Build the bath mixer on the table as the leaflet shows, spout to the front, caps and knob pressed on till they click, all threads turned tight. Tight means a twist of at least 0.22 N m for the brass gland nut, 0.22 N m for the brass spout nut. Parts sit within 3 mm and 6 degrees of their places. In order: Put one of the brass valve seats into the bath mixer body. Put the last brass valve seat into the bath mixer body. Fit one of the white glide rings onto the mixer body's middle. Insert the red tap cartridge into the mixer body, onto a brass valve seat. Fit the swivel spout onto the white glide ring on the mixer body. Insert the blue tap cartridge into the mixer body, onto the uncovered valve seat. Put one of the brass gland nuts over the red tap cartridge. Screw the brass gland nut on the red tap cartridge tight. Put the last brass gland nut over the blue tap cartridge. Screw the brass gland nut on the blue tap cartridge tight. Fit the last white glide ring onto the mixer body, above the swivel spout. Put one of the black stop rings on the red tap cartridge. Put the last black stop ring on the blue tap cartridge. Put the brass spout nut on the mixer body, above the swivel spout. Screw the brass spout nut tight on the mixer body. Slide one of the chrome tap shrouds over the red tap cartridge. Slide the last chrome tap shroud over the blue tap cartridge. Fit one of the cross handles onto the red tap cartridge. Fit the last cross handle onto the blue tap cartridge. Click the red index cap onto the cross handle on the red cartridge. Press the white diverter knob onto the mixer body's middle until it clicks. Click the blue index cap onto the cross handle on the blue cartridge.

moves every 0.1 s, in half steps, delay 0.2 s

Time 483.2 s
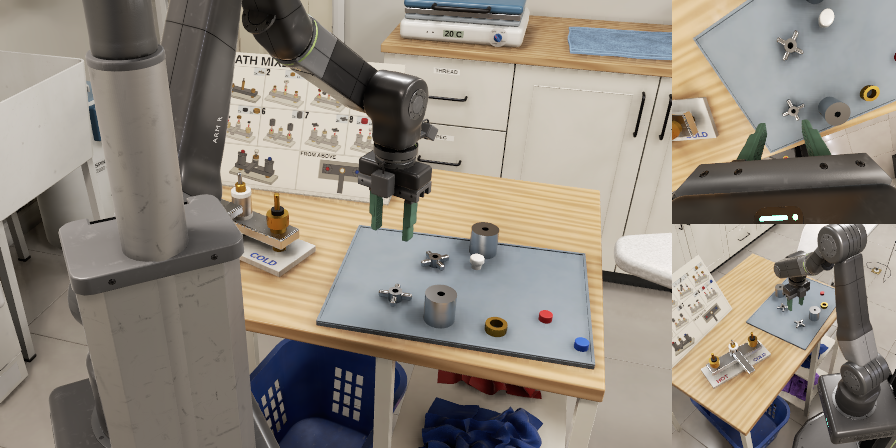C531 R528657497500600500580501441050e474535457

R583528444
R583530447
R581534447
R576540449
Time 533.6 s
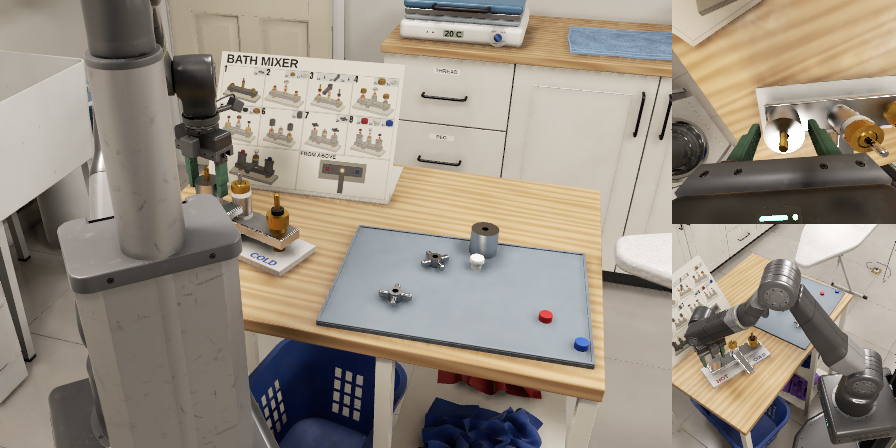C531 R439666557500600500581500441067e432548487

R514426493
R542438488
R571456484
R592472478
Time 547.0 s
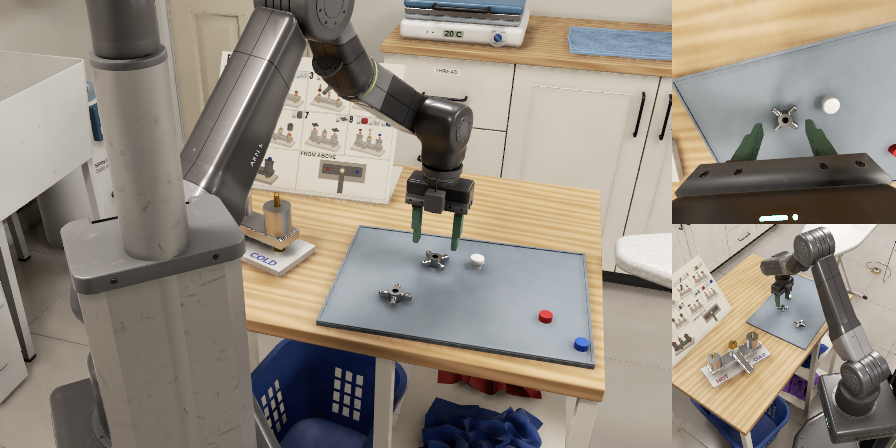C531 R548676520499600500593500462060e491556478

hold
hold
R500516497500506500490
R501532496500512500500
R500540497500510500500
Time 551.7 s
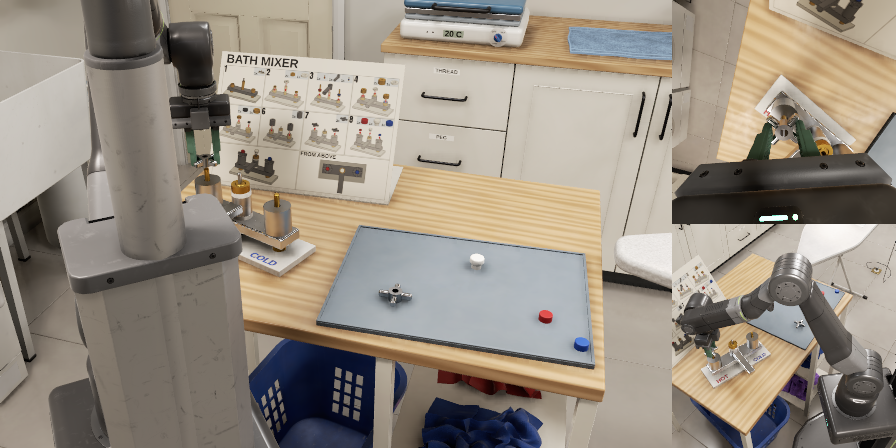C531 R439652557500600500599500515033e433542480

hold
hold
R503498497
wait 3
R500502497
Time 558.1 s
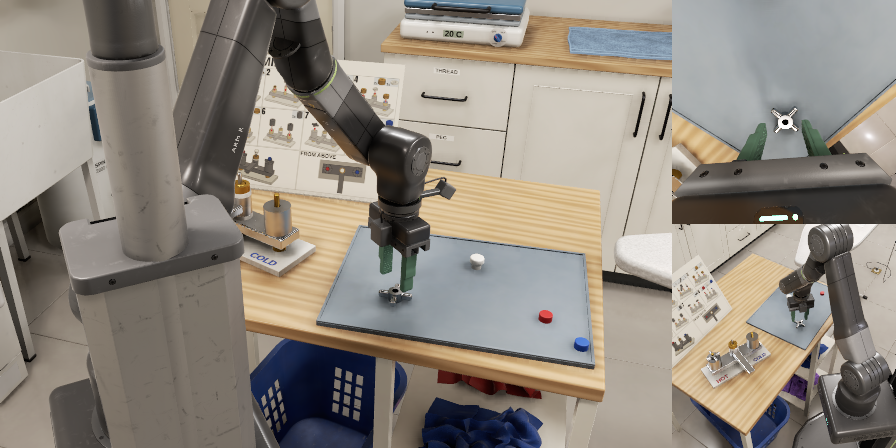C531 R527677493500600500551500414050e482542465

R500516497
R499534494
R499540494
R498534499
R498520499
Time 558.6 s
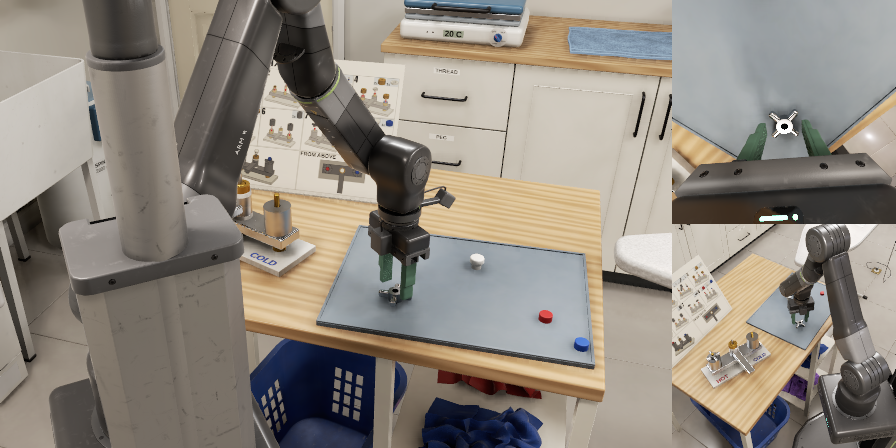C531 R528682493500600500551500414050e484544467

hold
hold
hold
R498500499500500500468
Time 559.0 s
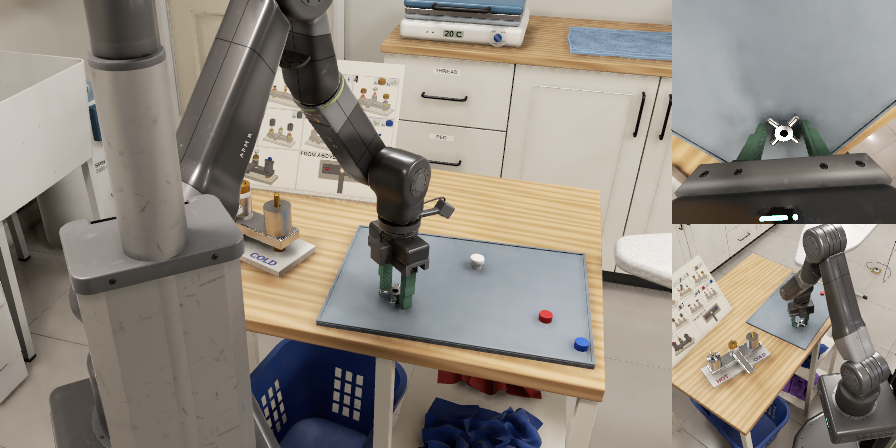C531 R528686492500600500551500414050e486547470

hold
hold
hold
hold
hold
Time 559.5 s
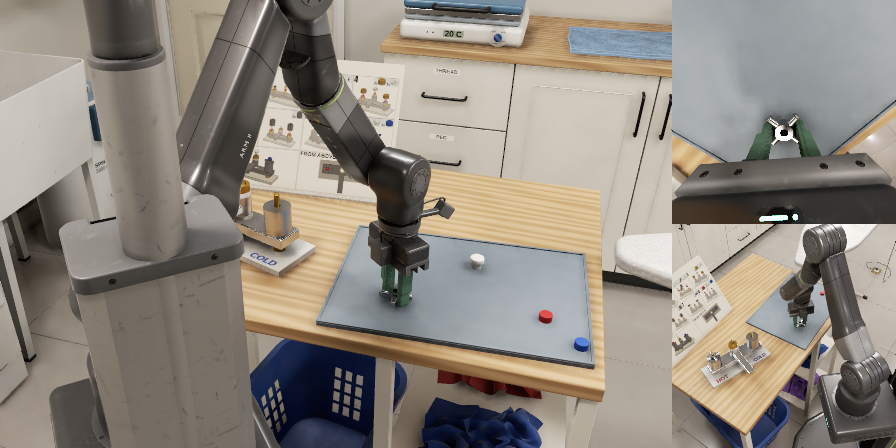C531 R528686492500600500551500414033e486547470

R497494500
R496476502
R489454507500504500500
R472440521500510500500
R452434536500512500500
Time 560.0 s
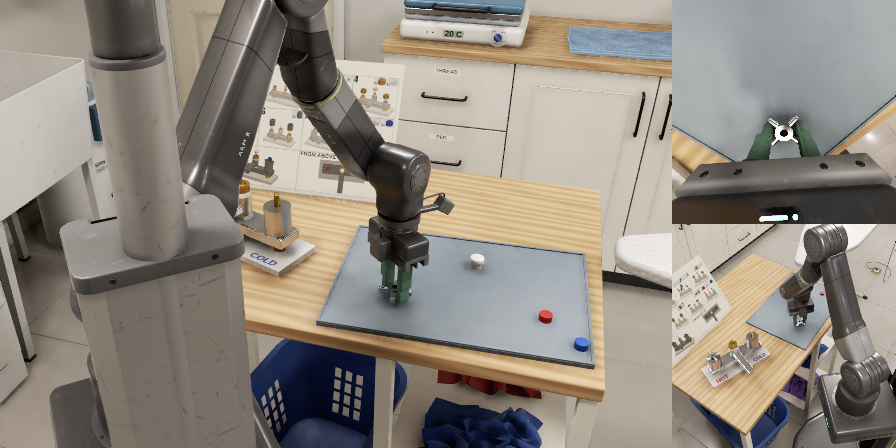C531 R527683493500600500551500414033e485546469

R440436546500514500500
R435442550500514500500
R431448552500514500500
R429450550500516500500
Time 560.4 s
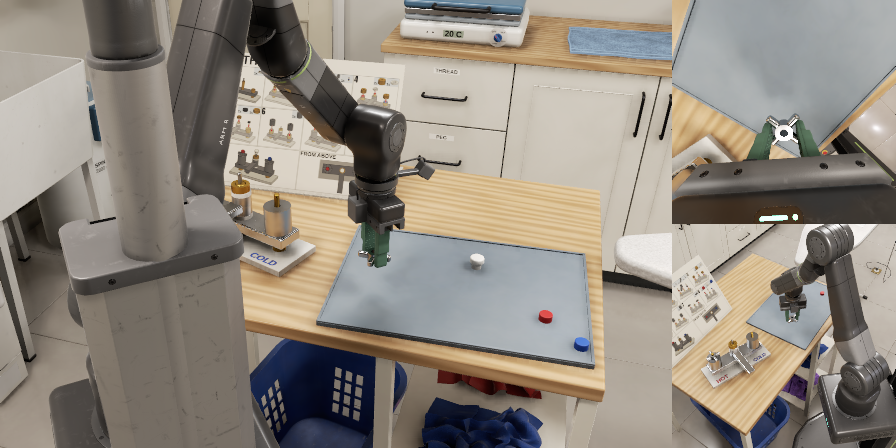C531 R517669501500600500542500409033e474538464

R428452552500516500500
R427454553502514501500
R425458552502514501500
R425460549500514500500
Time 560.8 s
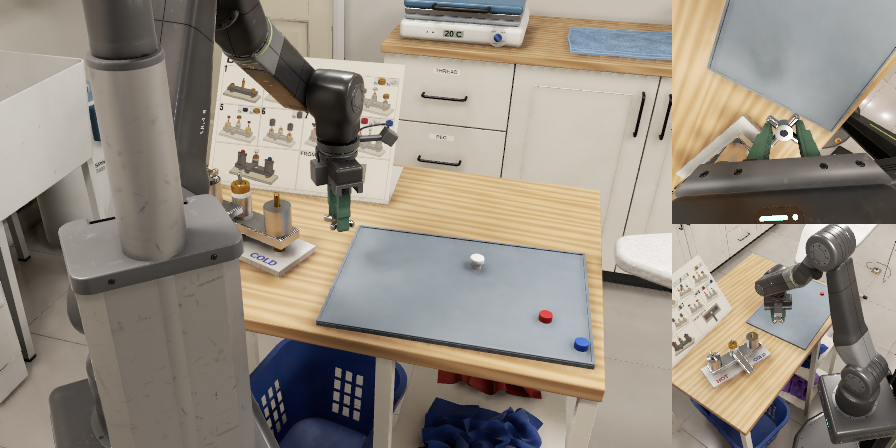C531 R501658513501600500531499405033e462534462

R422464550500514500500
R422470550502514501500
R430480543502512501500
R445494532502510501500
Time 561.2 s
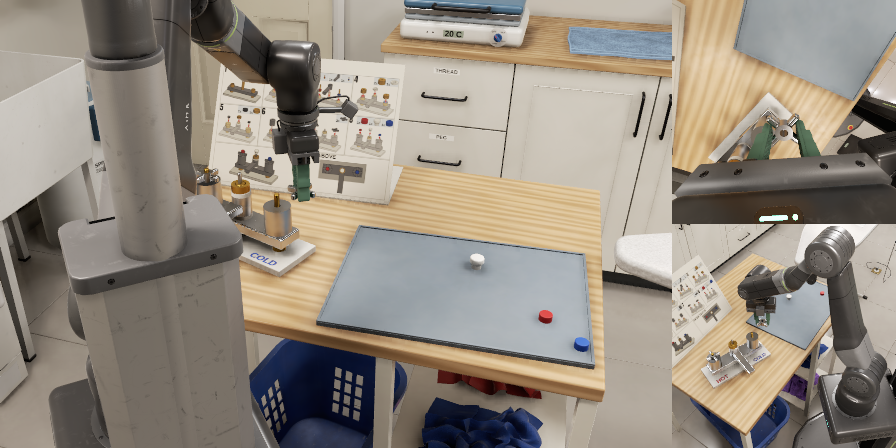C531 R485650524501600500521499402033e453532461

R467512517
R488522505500502500500
R497516500
hold
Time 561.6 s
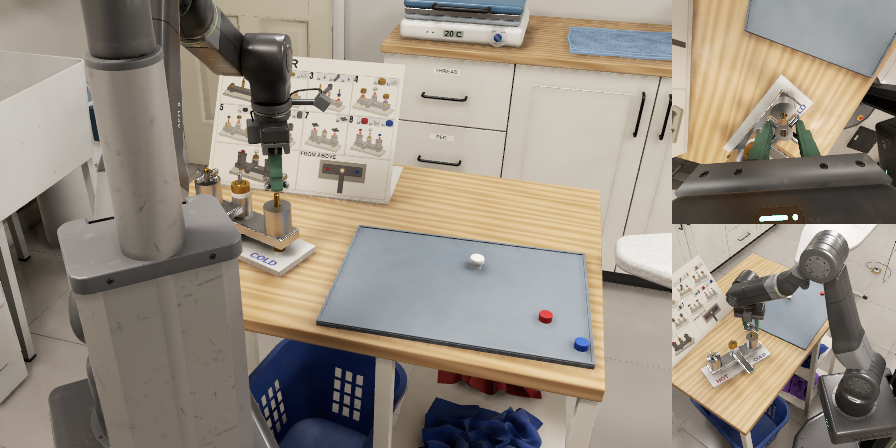C531 R475651530500600500515500401033e448533463

hold
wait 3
R501498496
hold
hold
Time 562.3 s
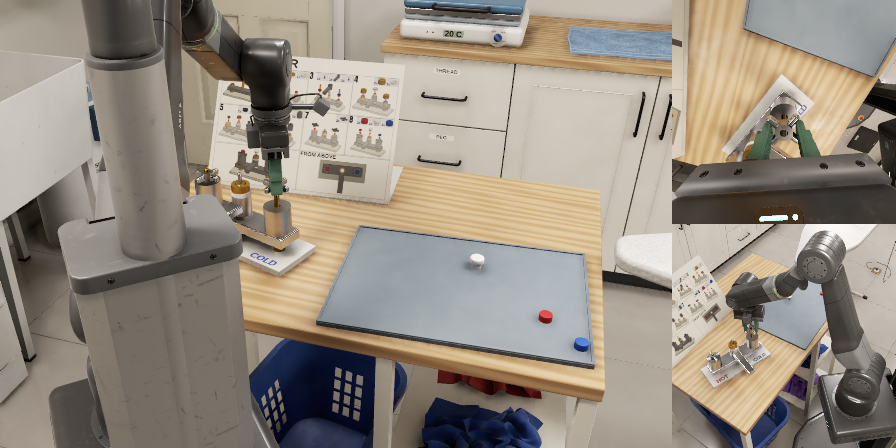C531 R475652531500600500515500401033e448533465

hold
R497502497
R497506497
R500512497
R500516497
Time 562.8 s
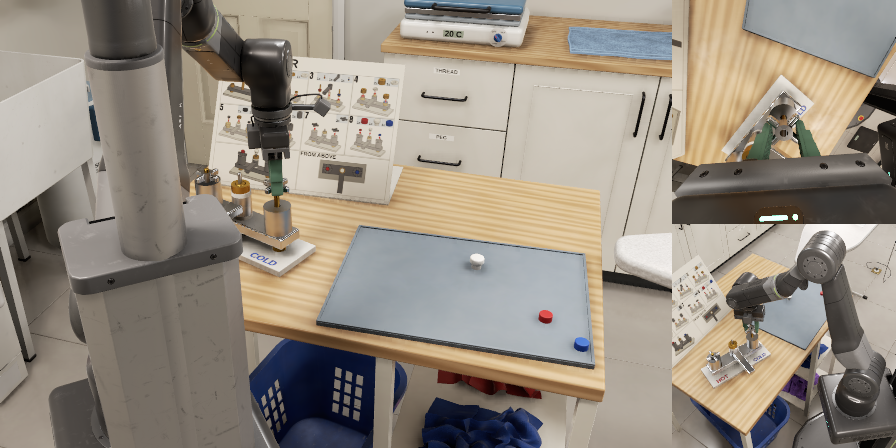C531 R475653530500600500515500401033e448533465

R500510497
hold
R498498499
hold
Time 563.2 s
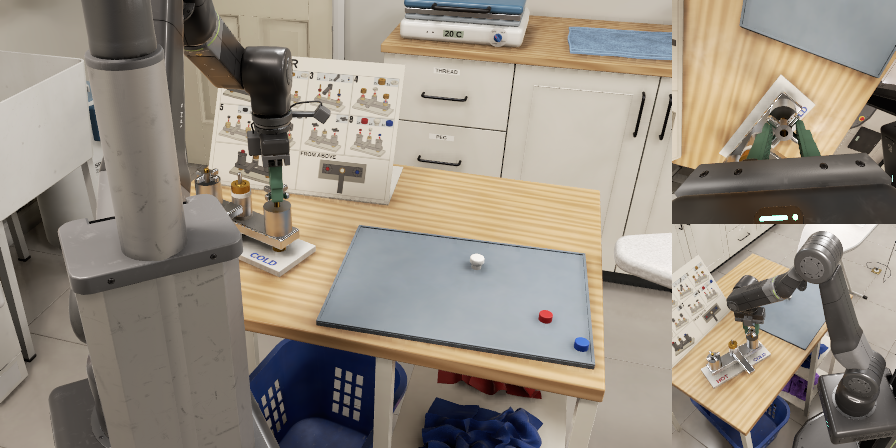C531 R475656530500600500515500401033e449534467

R498500499
R500508497
R500518497
R500520497
R498516496
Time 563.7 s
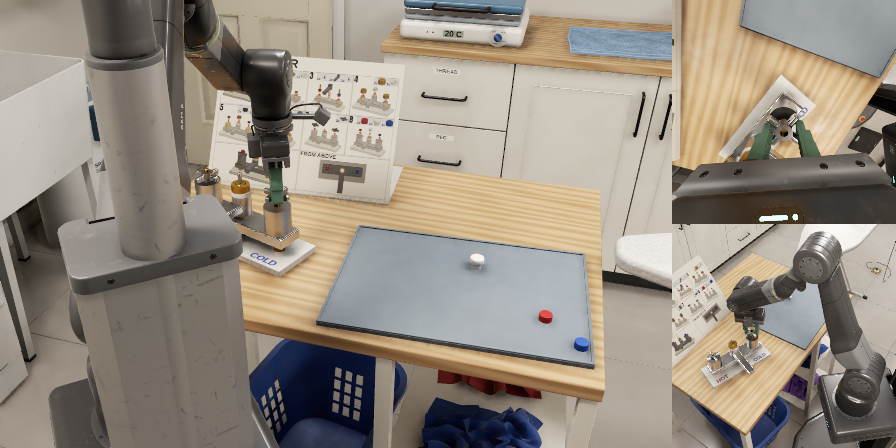C531 R475657530500600500515500401033e449535468

R497508497
hold
R500498497
hold
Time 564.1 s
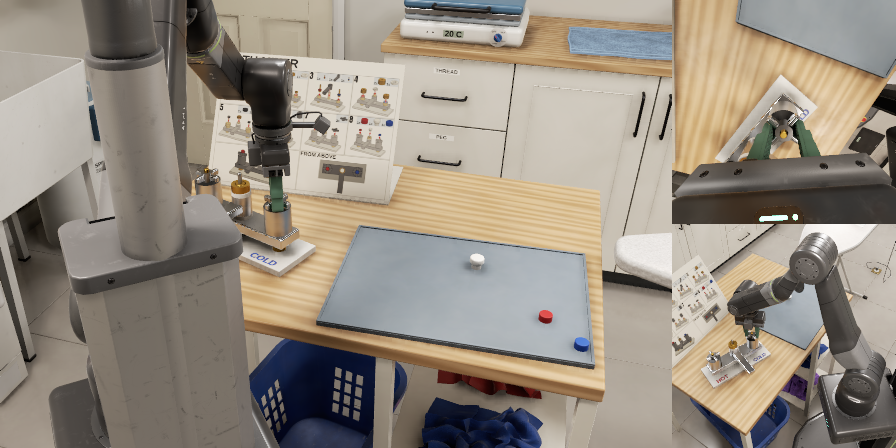C531 R475660530500600500515500401033e449536470

R500498497500500500512
hold
hold
hold
R498494499
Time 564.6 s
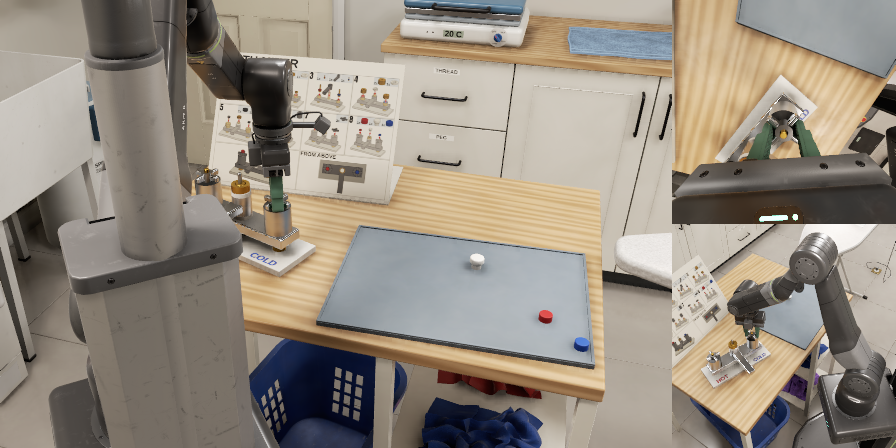C531 R475660530500600500515500401043e449536470

R498476499
R501456496
R513452490500498500500
R531460484500496500500
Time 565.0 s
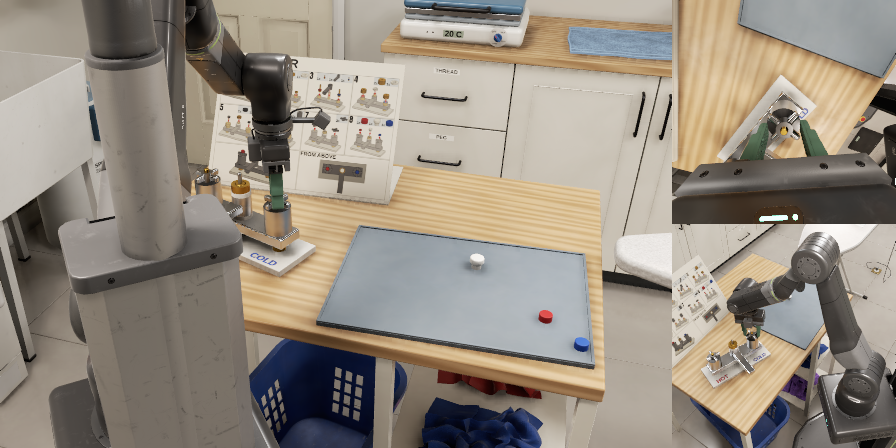C531 R475657530500600500515500401045e449535469

R559476473500490500500
R582488461500484500500
R593500455500482500500
R593506455500480500500
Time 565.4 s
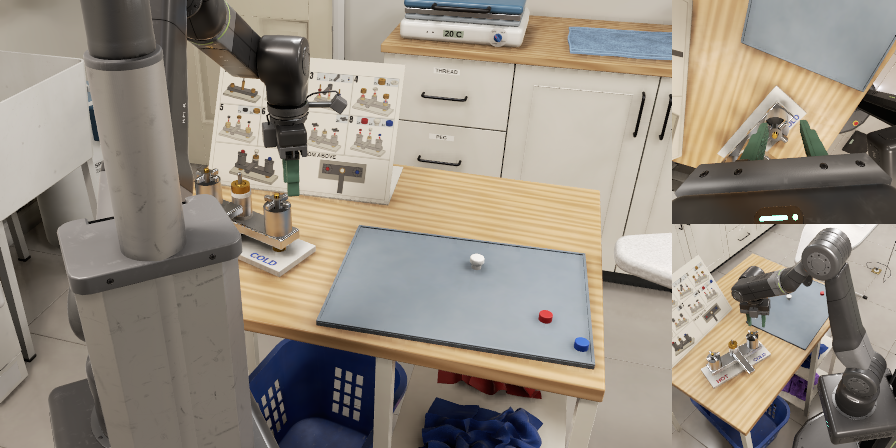C531 R484650526500600500521500402045e451533463

R593510455500480500500
R593510455500482500500
R593512455498482499500
R593516455500480497500
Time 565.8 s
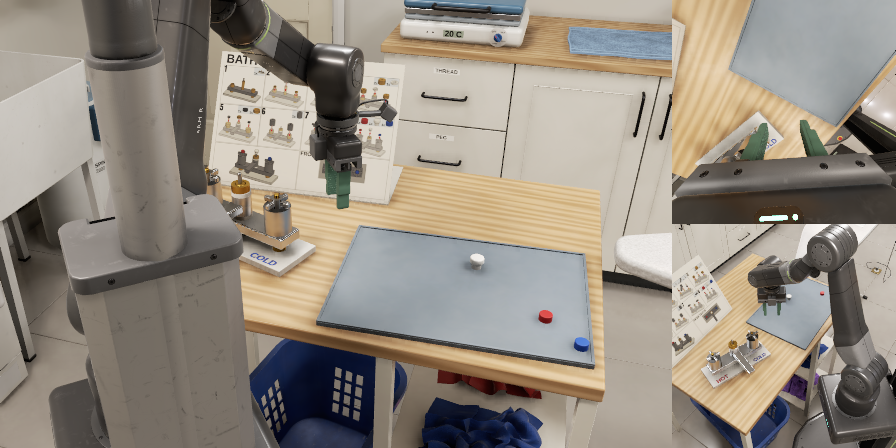C531 R505652517499600500535500406045e460533461

R591518456501480498500
R591516456500480500500
R591518456498480499500
R591520456500482497500
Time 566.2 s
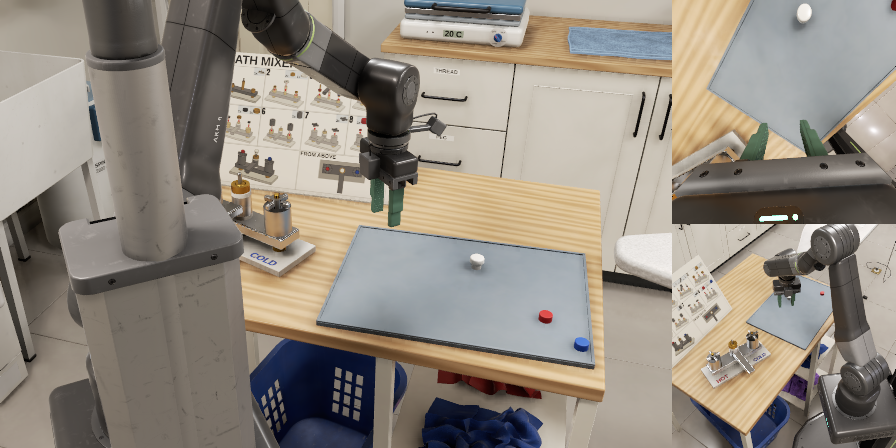C531 R526655507499600500548501412045e471536461

R591520456501482498500
R590522455500480500500
R590522455498480499500
R591524456500482497500
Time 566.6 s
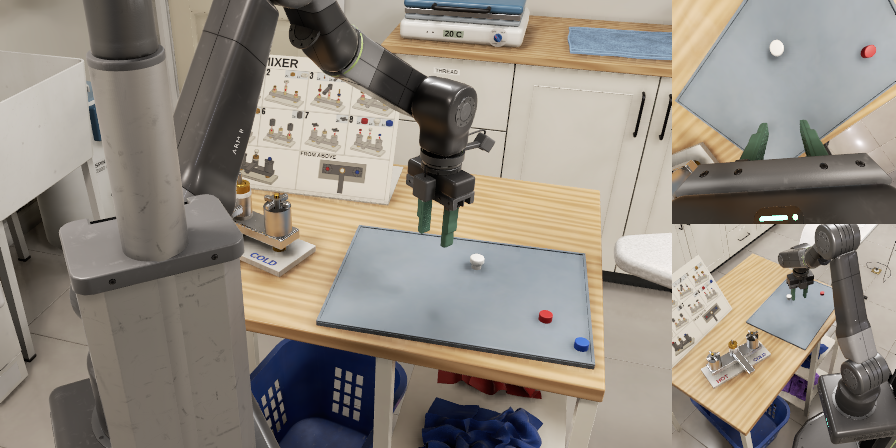C531 R546660498499600501560501420045e484541461

R590524458501482498500
R588526457500480500500
R588528457498480499500
R587532458500482497500
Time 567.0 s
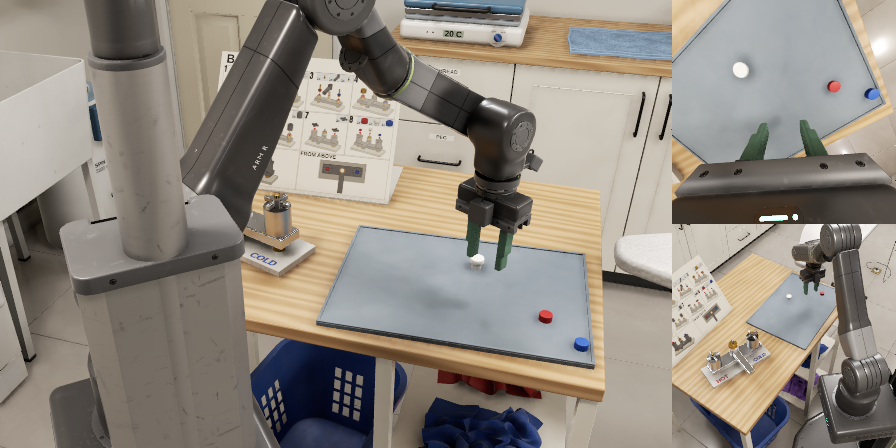C531 R566665488499600501571501430045e498548460

R578534463501486498500
R565536469500490500500
R539536481498494499500
R515530492
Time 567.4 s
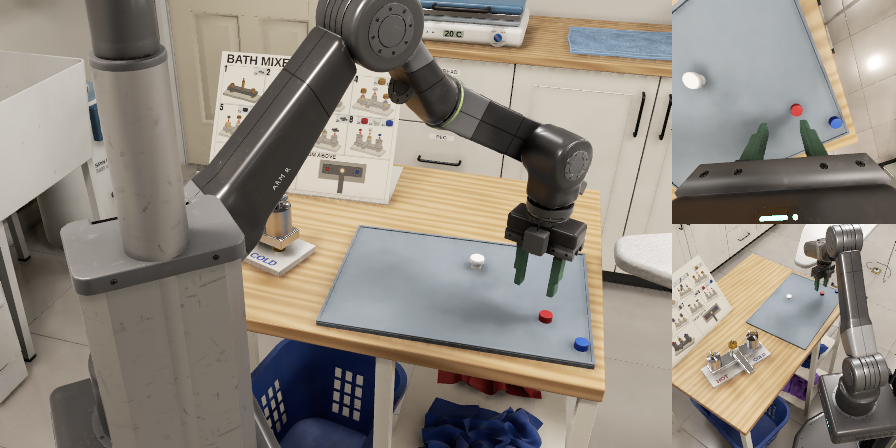C531 R585673480499600500580501439045e511558458

R501516498
hold
hold
hold
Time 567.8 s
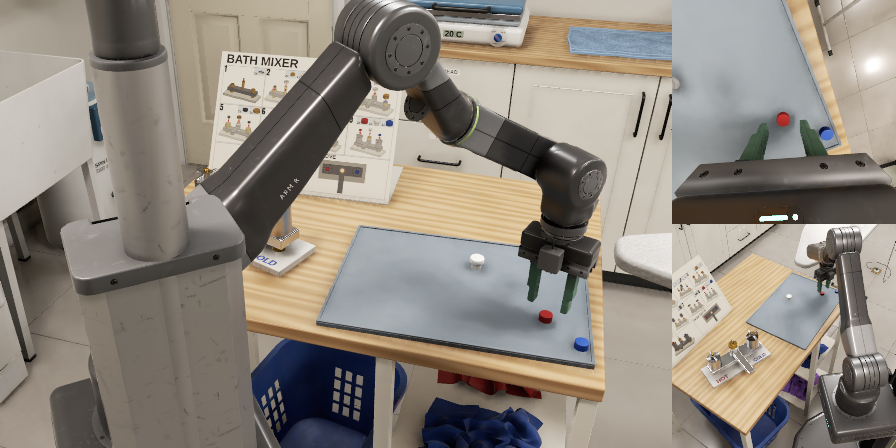C531 R589678478500600500581500441045e517564458

hold
hold
R496498502
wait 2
R499500502
hold
R497502500500500500493
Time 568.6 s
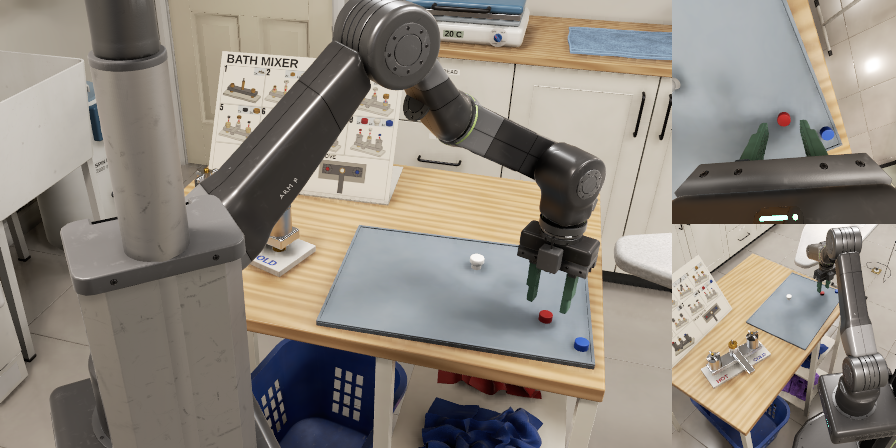C531 R588678478500600500581500441045e517564458

R499514502
R499528502
R499532502
R499528502
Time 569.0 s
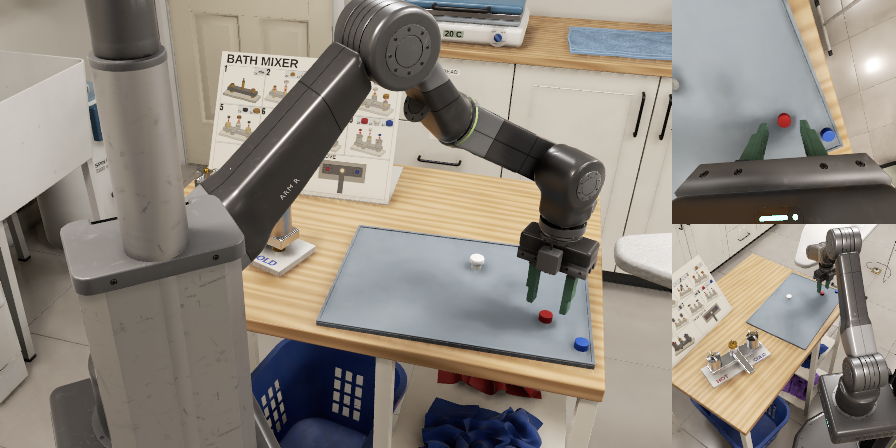C531 R588680478500600500581500441045e517565459

R497516500
hold
hold
hold
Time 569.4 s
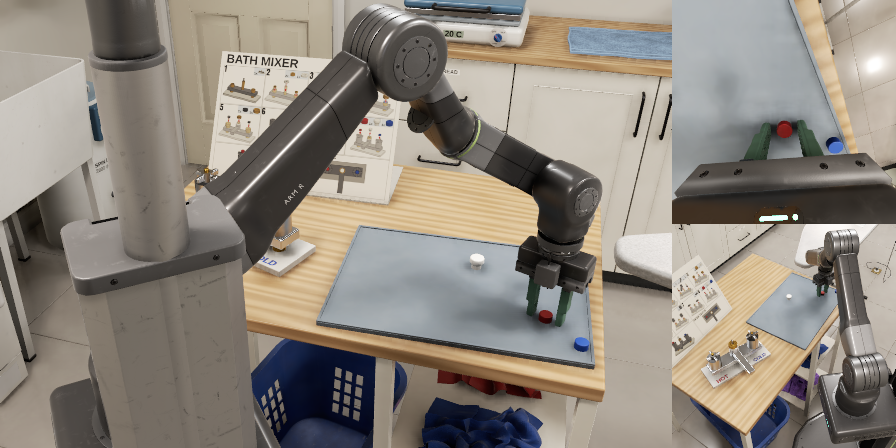C531 R589686479500600500581500441038e519568460

hold
hold
R498498499500500500472
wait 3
R499500502
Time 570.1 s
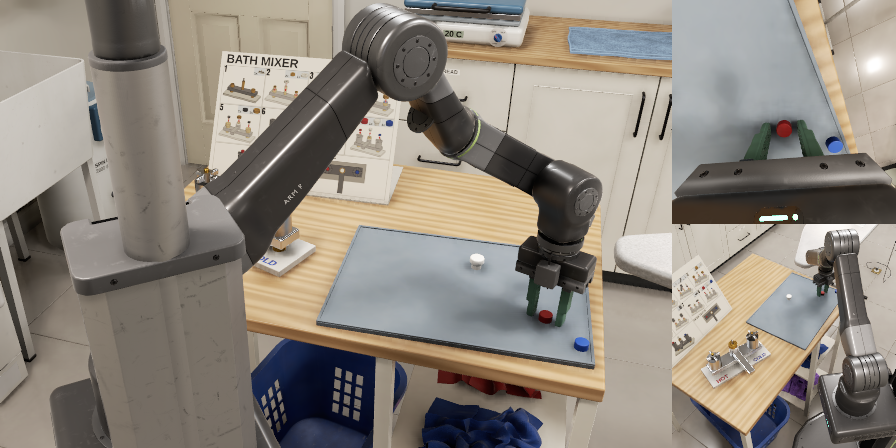C531 R589686478500600500581500441032e519568460

hold
R496486502
R492466504
R474448512
R446442528
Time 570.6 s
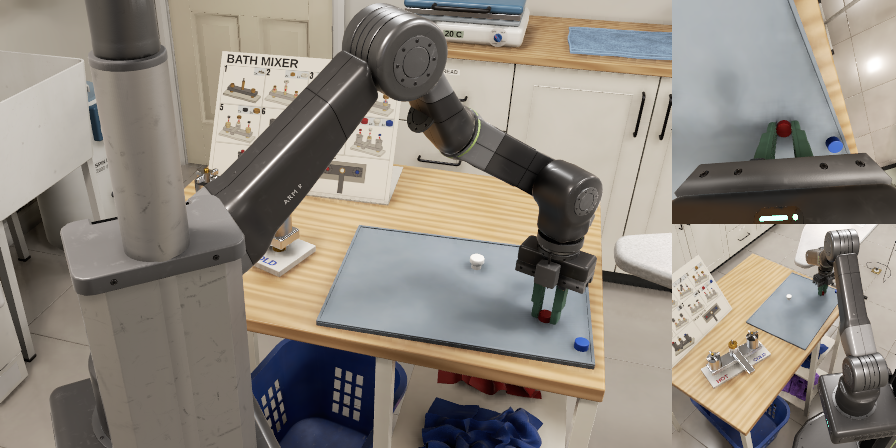C531 R588685478500600500581500441020e519567460

R425444539
R415452546
R411460548
R411464548
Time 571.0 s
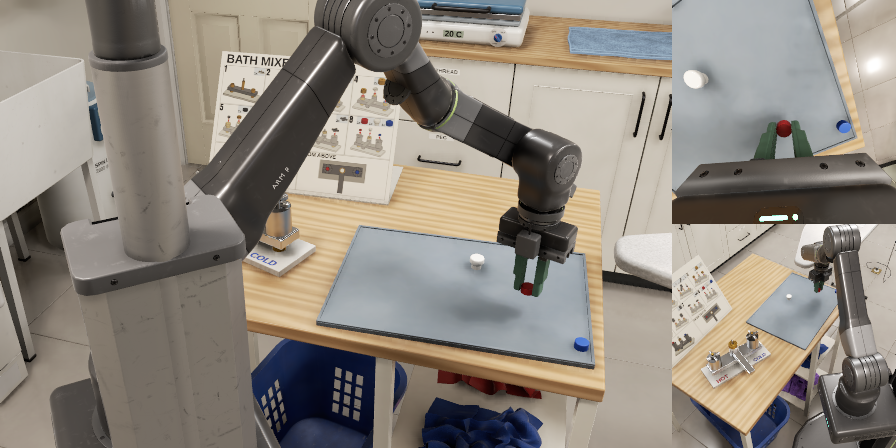C531 R578673484500600500581500441020e509557460

R411468548
R408472548
R406474550
R406474550
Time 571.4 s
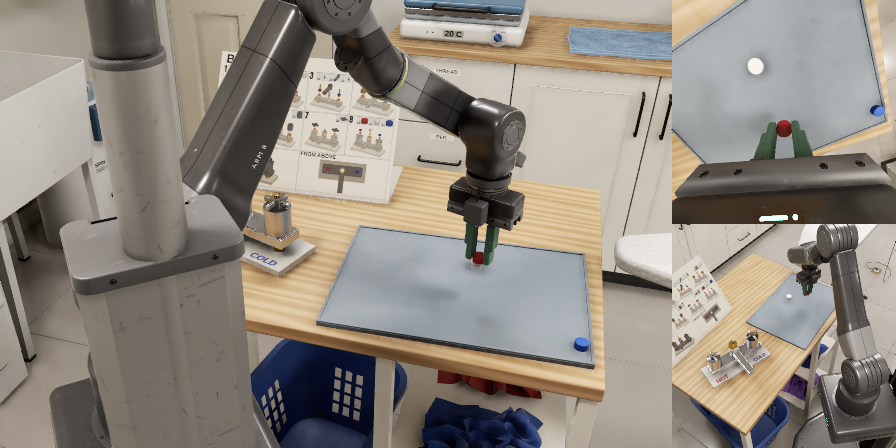C531 R559666494500600500581500441020e495548463

R408476548
R406476547
R405478548
R405480548
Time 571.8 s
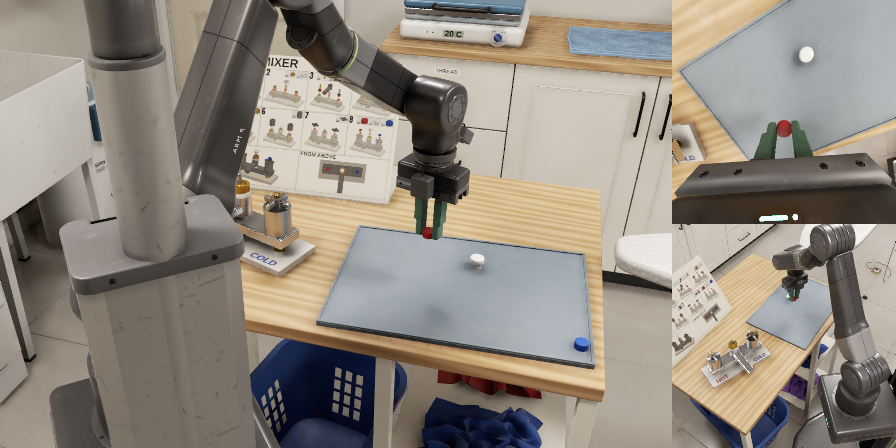C531 R539660505500600500581500441020e482541464

R408480548
R406480547
R405480548
R406482547
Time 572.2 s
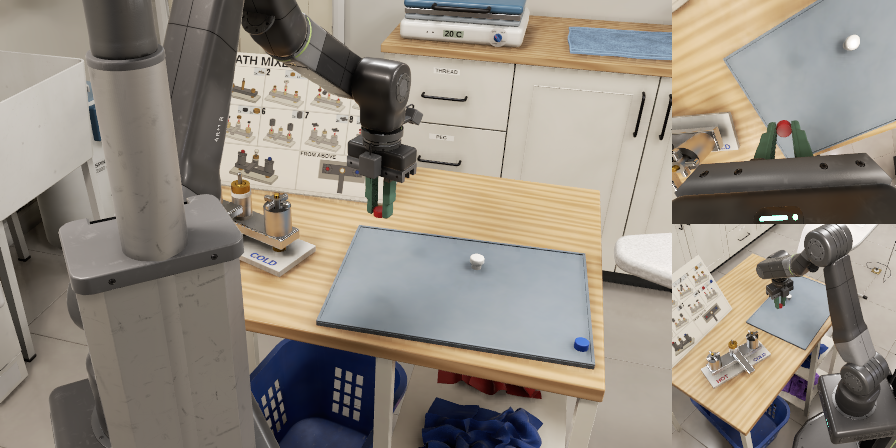C531 R519656516500600500581499441020e469537465

R406482547
R406484547
R405484548
R403486547
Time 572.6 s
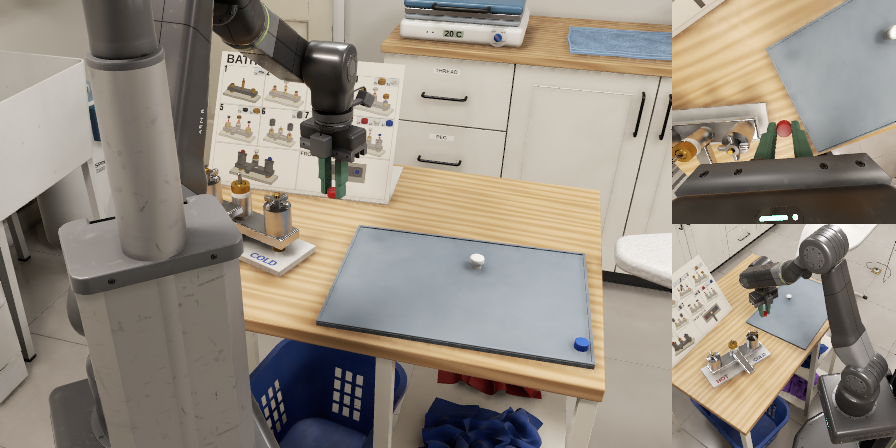C531 R498652527500600499580499441020e459535466

R405486545
R406488547
R405488545
R403490547
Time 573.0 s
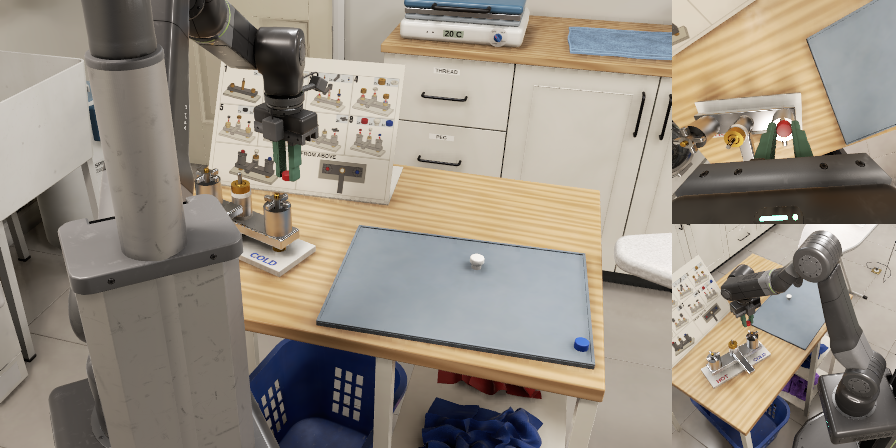C531 R478649537500600500581499441020e450535468

R403492547
R405496545
R410502542
R420508537
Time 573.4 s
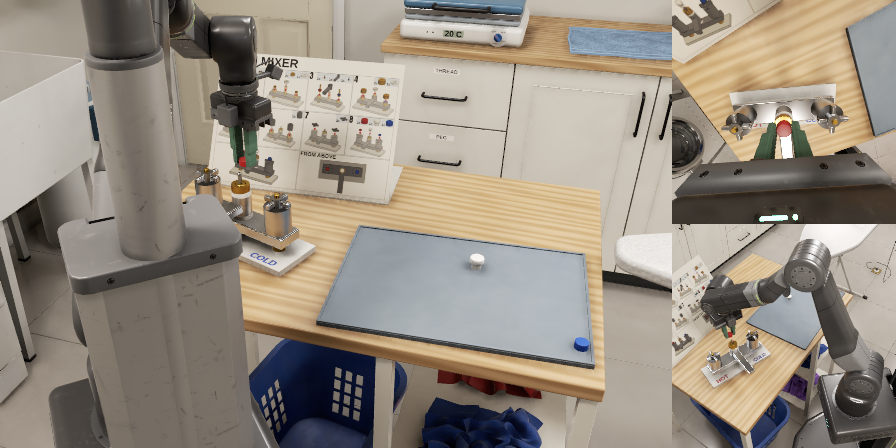C531 R457647548500600499581499441020e441537473

R441518527
R468524513
R490522502
hold
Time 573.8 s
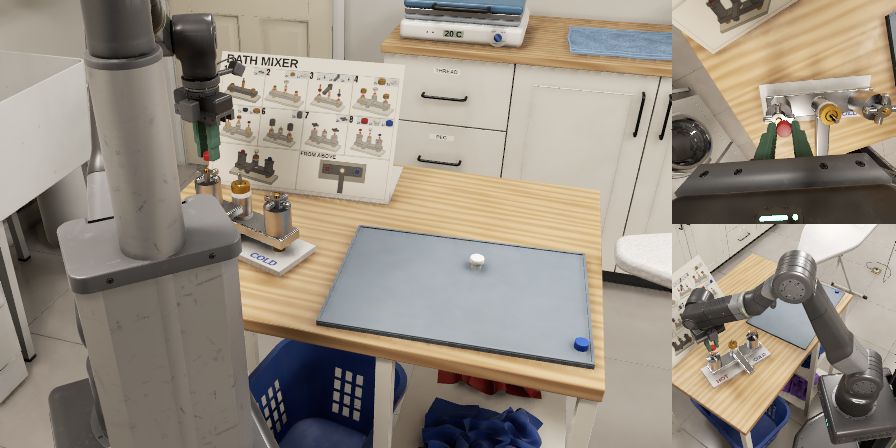C531 R440649557500600499581499441020e433541478

hold
hold
hold
hold
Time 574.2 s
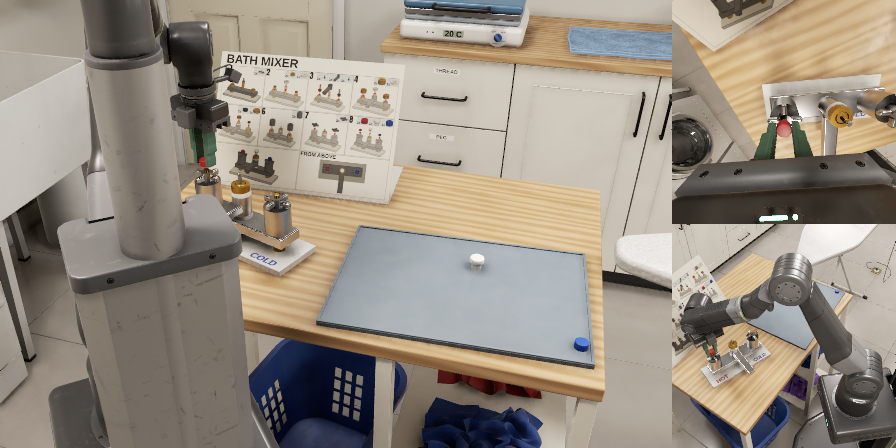C531 R438652557500600500581500441020e433542480

hold
R501500496
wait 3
R501502498
R501506498
R500512497
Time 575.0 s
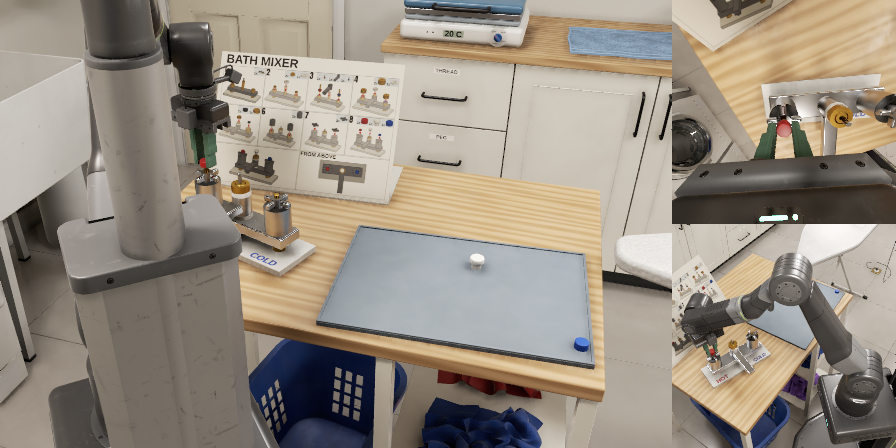C531 R439653557500600500581500441020e433542480

R500516497
R500512497
R500504497
hold
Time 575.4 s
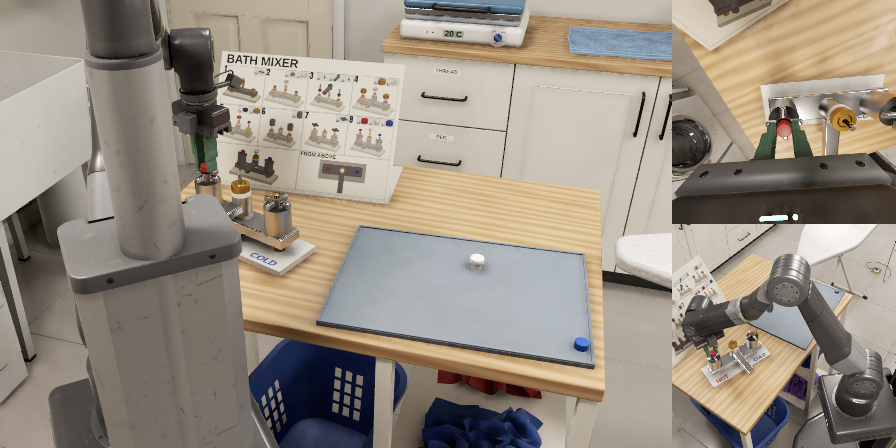C531 R439656557500600500581500441020e433543481

hold
R500506497
R500514497
R500520497
R500526497
R500528497
